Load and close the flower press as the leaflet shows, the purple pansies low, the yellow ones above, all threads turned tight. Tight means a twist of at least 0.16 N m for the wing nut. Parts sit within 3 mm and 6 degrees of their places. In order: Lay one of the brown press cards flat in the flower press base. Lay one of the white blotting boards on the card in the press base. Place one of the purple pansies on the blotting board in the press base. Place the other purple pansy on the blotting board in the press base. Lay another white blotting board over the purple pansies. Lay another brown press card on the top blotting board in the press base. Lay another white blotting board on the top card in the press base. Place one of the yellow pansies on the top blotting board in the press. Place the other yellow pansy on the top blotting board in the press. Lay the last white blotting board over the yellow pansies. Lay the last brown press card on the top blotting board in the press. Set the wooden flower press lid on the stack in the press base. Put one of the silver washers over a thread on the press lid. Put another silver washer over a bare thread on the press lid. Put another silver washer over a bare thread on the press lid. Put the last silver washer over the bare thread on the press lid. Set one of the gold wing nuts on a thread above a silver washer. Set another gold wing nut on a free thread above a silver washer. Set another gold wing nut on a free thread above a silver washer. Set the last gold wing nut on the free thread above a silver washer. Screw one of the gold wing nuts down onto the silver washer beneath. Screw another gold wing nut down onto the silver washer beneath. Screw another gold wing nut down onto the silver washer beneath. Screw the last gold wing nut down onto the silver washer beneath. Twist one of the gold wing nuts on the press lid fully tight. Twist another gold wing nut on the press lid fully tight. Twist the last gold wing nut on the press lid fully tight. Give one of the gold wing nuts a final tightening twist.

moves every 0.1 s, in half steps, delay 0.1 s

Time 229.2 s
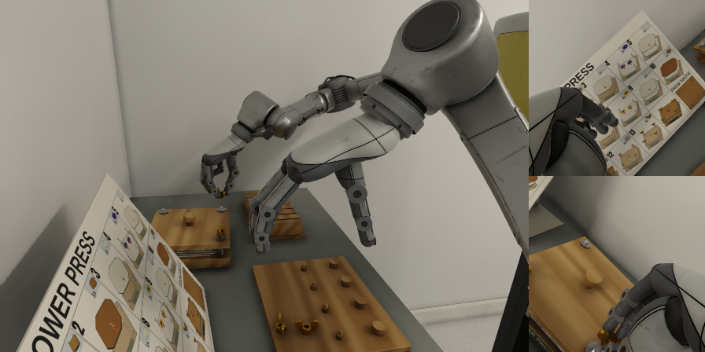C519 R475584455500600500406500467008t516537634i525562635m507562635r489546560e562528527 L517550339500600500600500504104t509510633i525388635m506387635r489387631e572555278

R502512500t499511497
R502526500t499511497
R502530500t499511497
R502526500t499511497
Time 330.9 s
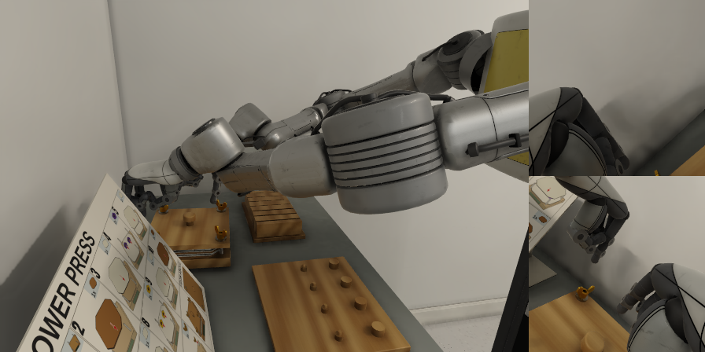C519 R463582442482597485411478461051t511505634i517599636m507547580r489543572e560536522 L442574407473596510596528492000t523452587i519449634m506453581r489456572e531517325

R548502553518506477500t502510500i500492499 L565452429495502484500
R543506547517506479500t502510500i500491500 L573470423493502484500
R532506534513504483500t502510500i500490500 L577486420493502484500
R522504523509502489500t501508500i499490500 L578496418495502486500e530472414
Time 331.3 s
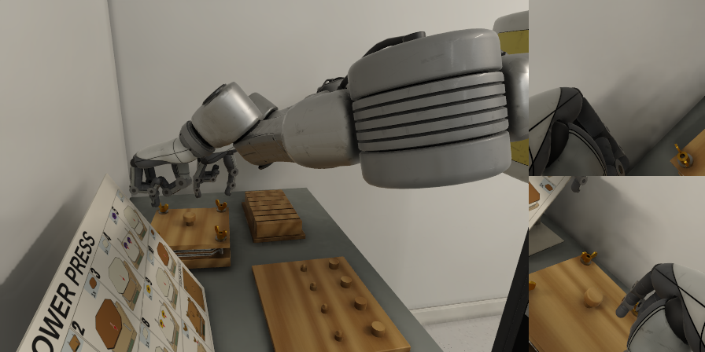C519 R473583453497600497407496464034t513518634i517589635m507547580r489543572e562528527 L455565393482598507598519490000t523452587i519449634m506453581r489456572e534508306

R513502511506502494500t501507500i499489500 L576500418495502486500e532472419
Rt501506500i500489500 L578500418495502486500e537478423
R504498500502500498500t501507500i500493500 L578500418495502486500e539478427
Rt500502499i501495499r500500499 L578504418495502486500e545478427
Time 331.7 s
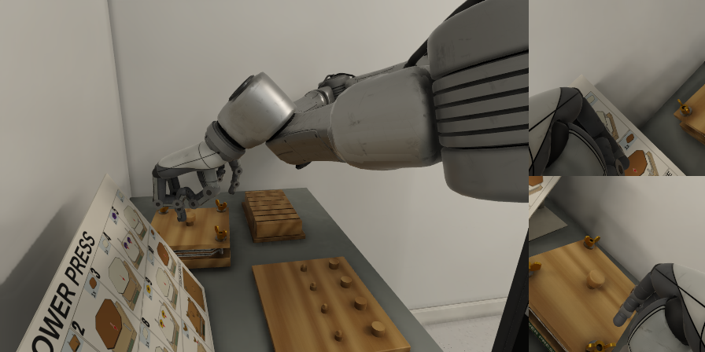C519 R475584456501600500406501465018t515527634i516575635m507547580r489543572e562526528 L472565376490599504599510488000t523452587i519449634m506453581r489456572e542503289

Rt500498500i500499500 L573506423495502486500e543480435
R502498500t500500501i500497500 L565504431495502488500e542480443
Rt500501500i500499500 L552506446495502490500e533486458
Rt501507499i501494499m500500498r500500499 L535502463498500494500e522488470
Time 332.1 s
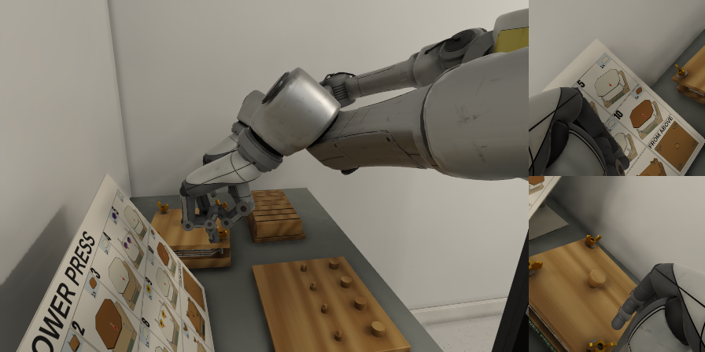C519 R476584456501600500407501464015t515528634i517572635m507547580r489543571e562527528 L486566361497600501599503486000t523452587i519449634m506453581r489456572e551499276

Rt501502500i500499500m499500500r500500501 L521502480
Rt500503500i500498500r500500501 L509500491
Rt500499501i499501501m500500501 L504500498500500498500
Rt500502500i500498500
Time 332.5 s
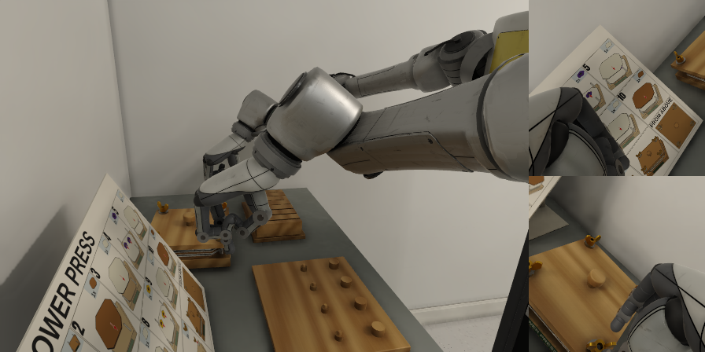C519 R476584456501600500407501464010t515532634i517570635m506547580r489543571e562527528 L489566357499600500599501486000t523452587i519449634m506453581r489456572e553498274

Rt500499500i500501500
hold
Ri499501500
hold
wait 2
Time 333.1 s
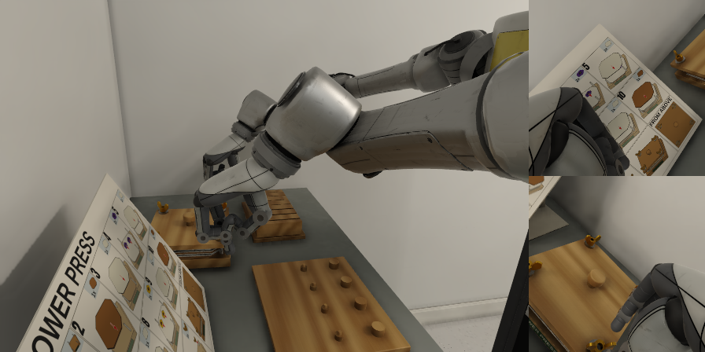C519 R476584456501600500407501464011t515531634i516570635m507547580r489543571e562527528 L489566357500600500599500486000t523452587i519449634m506453581r489456572e553498274

hold
R500500500500504502500
R500502498500510502500
R500504498500516500500e493510490
R500506498500520500500
R498506498500522502500
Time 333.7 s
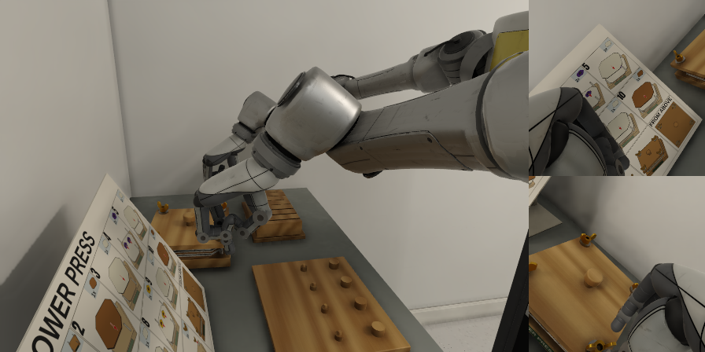C519 R475585456501600500404501472011t515531634i516570635m507547580r489543571e561529527 L489566357500600500599500486000t523452587i519449634m506453581r489456572e553498274

R498510498500522502500
R498520500500516502500
R502530498500508502500
R502532500
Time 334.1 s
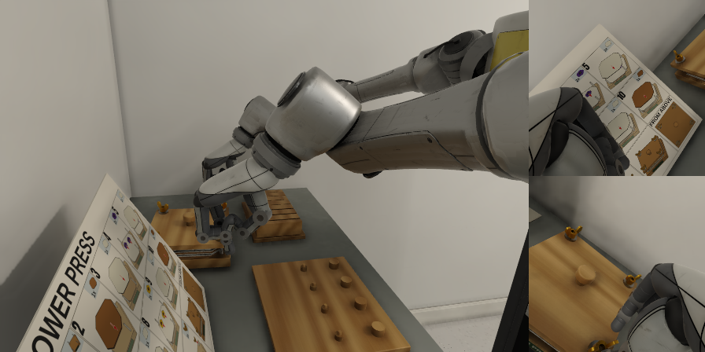C519 R474588456500600500401500485011t515531634i516570635m507547580r489543571e561534524 L489566357500600500599500486000t523452587i519449634m506453581r489456572e553498274

R502526500
R502512500500500500500
hold
hold
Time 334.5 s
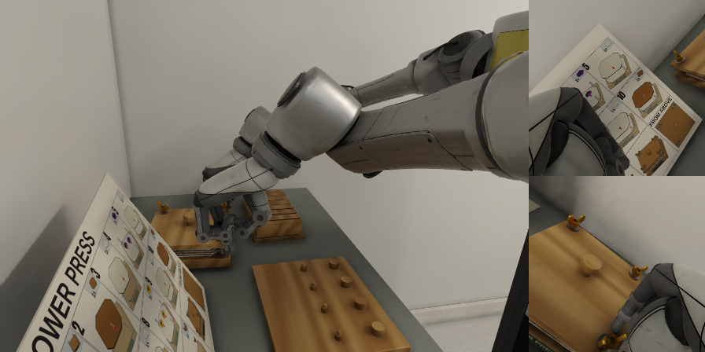C519 R474593456500600500401500486011t515531634i516570635m507547580r489543571e562536524 L489566357500600500599500486000t523452587i519449634m506453581r489456572e553498274

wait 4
R502498500
hold
hold
R502498500500508500500t500503500i500497500
R502498500500516500500t501505500i501495500
R502498500500524500500
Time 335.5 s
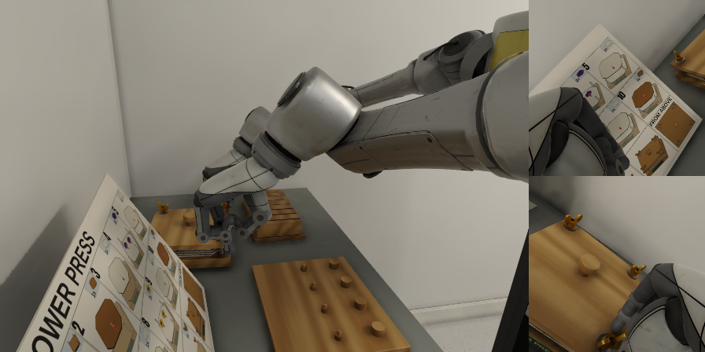C519 R474593456500600500400500491008t516533634i517568635m507547580r489543571e562537523 L489566357500600500599500486000t523452587i519449634m506453581r489456572e553498274

R502498500500530500500t500499500i500495500
R502498498500534500500t500499500i500496500
R500498498502534500500e484514475
R502498500502532500500t501508498i501494498r500500499
